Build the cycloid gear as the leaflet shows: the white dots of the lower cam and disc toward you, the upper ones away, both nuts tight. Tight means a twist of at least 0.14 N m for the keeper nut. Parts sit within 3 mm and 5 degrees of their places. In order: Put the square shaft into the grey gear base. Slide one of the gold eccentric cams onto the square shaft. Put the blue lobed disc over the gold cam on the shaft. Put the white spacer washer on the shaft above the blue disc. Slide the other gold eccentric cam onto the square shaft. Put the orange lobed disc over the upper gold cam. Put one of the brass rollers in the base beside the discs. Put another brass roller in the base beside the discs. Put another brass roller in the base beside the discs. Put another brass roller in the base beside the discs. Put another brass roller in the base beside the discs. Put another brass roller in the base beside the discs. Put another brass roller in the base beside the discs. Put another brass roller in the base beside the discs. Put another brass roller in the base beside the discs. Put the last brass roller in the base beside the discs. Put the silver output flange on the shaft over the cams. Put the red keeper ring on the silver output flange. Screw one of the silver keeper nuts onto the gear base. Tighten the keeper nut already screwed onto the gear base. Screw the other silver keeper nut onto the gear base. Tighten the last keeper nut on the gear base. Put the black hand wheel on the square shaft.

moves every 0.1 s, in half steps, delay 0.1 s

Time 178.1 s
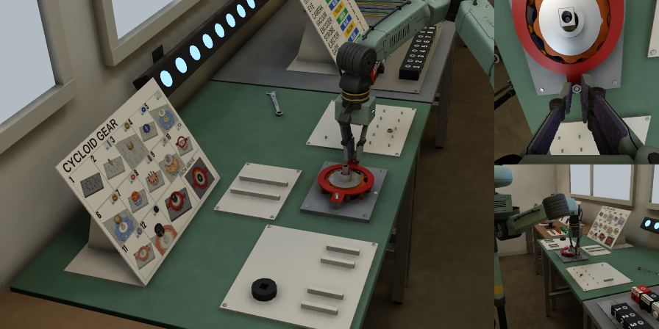C531 R555712614500600501412500547012e625637669

R499502498500500500514
R499502498500500500507
R500502500
hold
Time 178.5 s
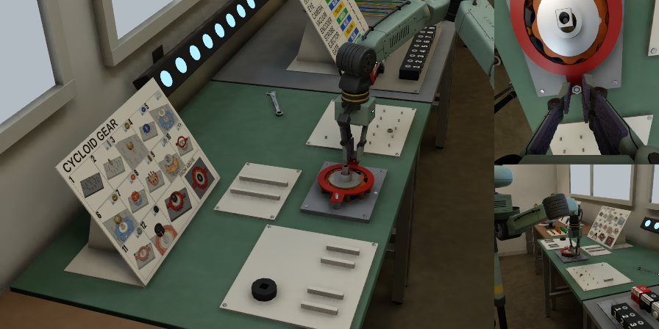C531 R555712613501600500412500548019e624637669

R500500500500494500500
R500500500500476500500
R500500500500454500500
R500500500500426500500
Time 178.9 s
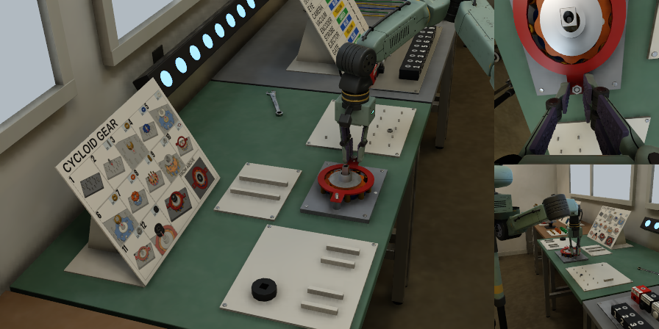C531 R555712613500600500409500541019e624638669

R500500500500404500500e498528510
R500500500500394500500
R500500500500392500500e497530508
R500500500500390500500
